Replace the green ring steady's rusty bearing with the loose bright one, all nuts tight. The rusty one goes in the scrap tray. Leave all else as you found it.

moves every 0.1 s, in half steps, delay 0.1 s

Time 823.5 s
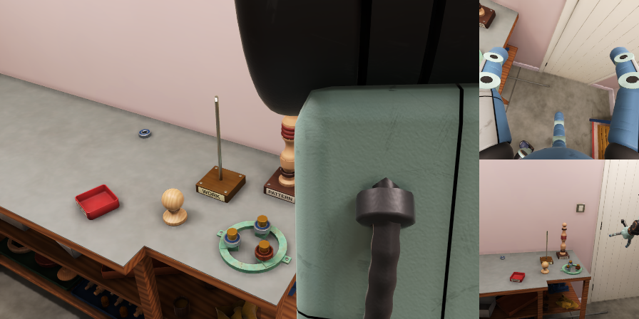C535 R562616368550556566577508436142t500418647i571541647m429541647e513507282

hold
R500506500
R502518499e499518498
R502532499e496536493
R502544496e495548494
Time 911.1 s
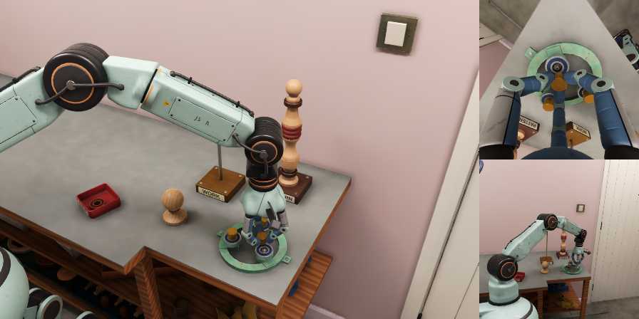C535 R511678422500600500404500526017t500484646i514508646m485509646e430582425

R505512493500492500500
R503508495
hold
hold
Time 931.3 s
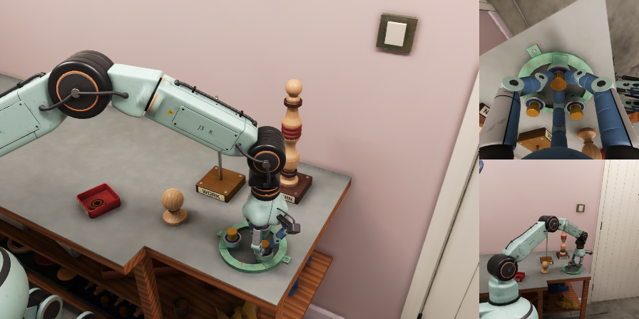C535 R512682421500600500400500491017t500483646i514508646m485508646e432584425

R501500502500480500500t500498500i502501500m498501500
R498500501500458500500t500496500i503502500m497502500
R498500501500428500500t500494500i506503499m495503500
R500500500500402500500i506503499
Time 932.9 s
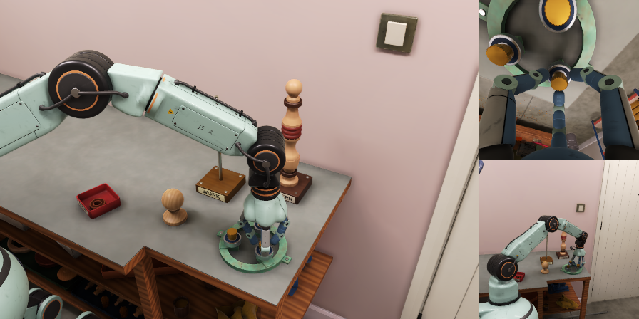C535 R512682421500600500590500457033t500476646i522513646m478512646e432584425

R500500500500388500500
R500500500500390500500
R500500500500390500500
R500500500500388500500
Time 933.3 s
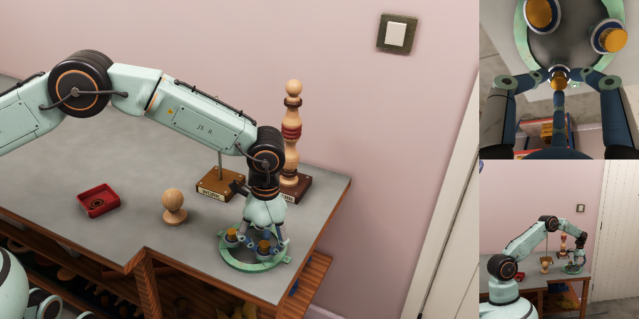C535 R512682421500600500592500538033t500476646i522513646m478512646e431584425

R500500500498388501500
R500500500498390501500
R500500500500388500500
R500500500500386500500
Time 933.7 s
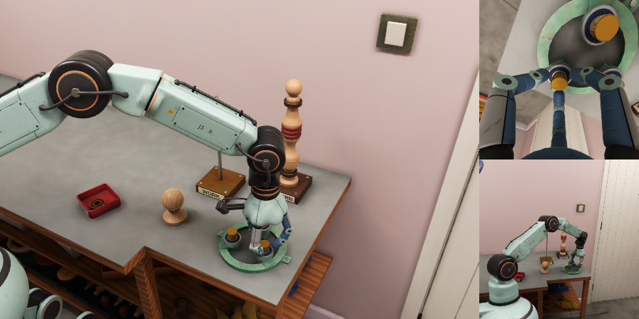C535 R512682421500600500523500597033t500476646i522513646m478512646e432584425

R500500500500388500500
R500500500500390500500
R500500500500390500500
R500500500500390500500
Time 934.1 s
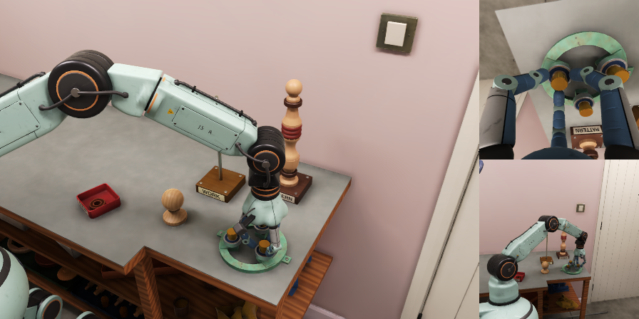C535 R512682421500600500443500582033t500476646i522513646m478512646e432584425

R500500500500394500500
R500500500500408500500
R500500500500444500500
hold
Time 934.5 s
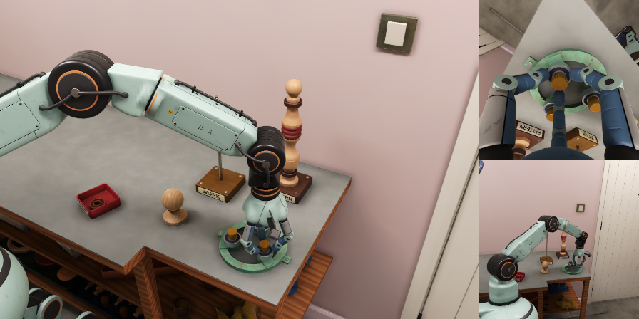C535 R512682421500600500404500529033t500476646i522513646m478512646e432584425

R500500500500498500500
hold
Rt500504500i496498500m504498500
hold
Rt500504500i496497500m504498500
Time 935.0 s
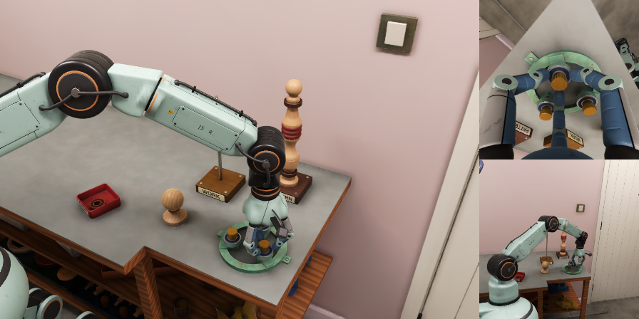C535 R512682421500600500402500521029t500478646i520512647m480511646e432584425

R500500500500502500500t500504500i496497500m504498500
Rt500504500i496497500m504498500
R500500500500502500500t500504500i496498500m504498500
R500500500500506500500t500502499i496498498m504497498
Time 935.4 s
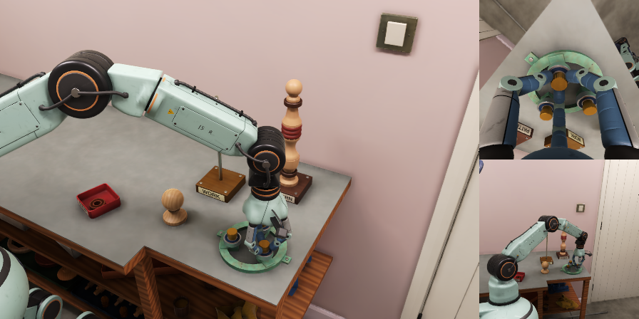C535 R512682421500600500402500522021t500482647i516509647m484510647e432584425

R500500500500520500500t500510495i486492492m514492492
R500500500500538500500t500518490i477487484m523487484
R500500500500570500500t500520489i474486483m525485483
R500498500500598500500i475486483
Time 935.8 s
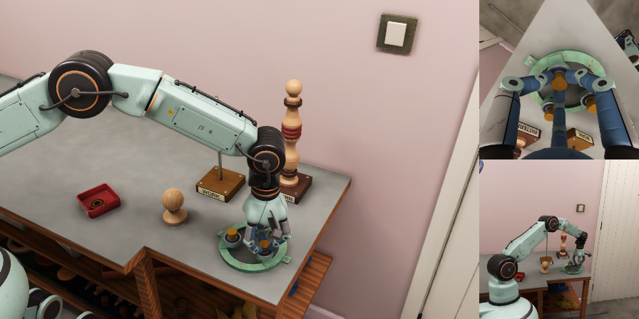C535 R512682421500600500407500536018t500483646i515508646m486509646e432584425

R500498500500610500500
R500498500500612500500m523486484
R499498498500612500500i475487483
R500498500500612500500
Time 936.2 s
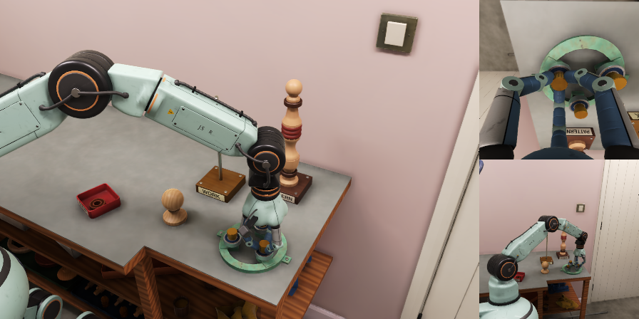C535 R512682421500600500459500591017t500484646i515508646m486508646e432584425

R500498500500612500500
R500498500500610500500
R500498500500610500500
R500498500500612500500
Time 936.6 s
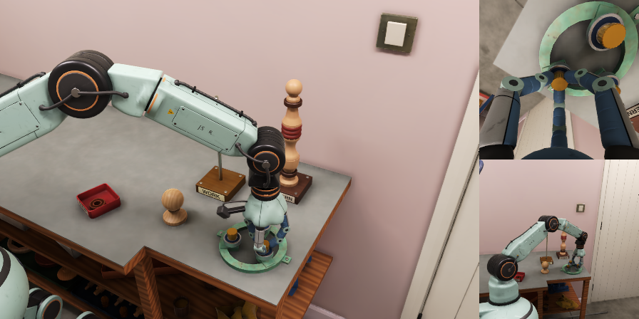C535 R512682421500600500540500592017t500484646i515508646m486508646e432584425

R500498500500614500500
R500498500500612500500
R500498500500610500500
R500498500500612500500
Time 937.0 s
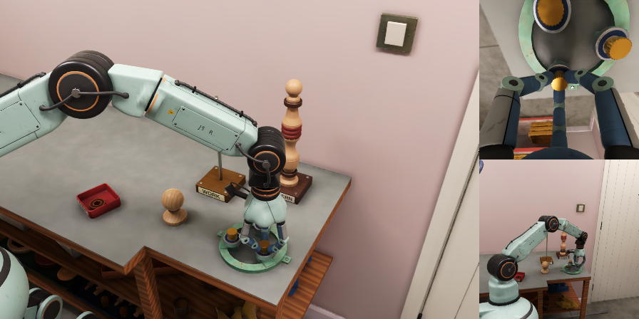C535 R512682421500600500598500521017t500484646i515508646m486508646e432585425

R500498500500612500500
R500498500500612500500
R500498500500610500500
R500498500499612498500
